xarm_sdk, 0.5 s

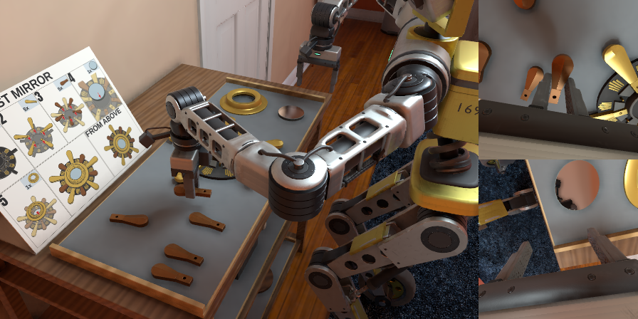R 315 -171 875, 0 0 -100, 100 -2 0, 90. L 439 369 847, 0 0 -100, 24 -97 0, 23. Base. Camera 63 972 1457, 32 -73 -60, -91 -41 1
right.set_servo_cartesian([314.7, -170.9, 874.7, 179.8, 0.2, 89.1])
right.set_gripper_position(695)
left.set_servo_cartesian([439.2, 368.7, 846.7, -179.9, 0.1, 13.6])
left.set_gripper_position(178)
base.move(0.0, 0.0, 0.0)

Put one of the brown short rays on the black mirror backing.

right.set_servo_cartesian([314.6, -171.0, 874.7, 179.8, 0.1, 89.1])
left.set_servo_cartesian([520.2, 240.9, 845.8, -179.9, -0.2, 32.0])
left.set_gripper_position(3)
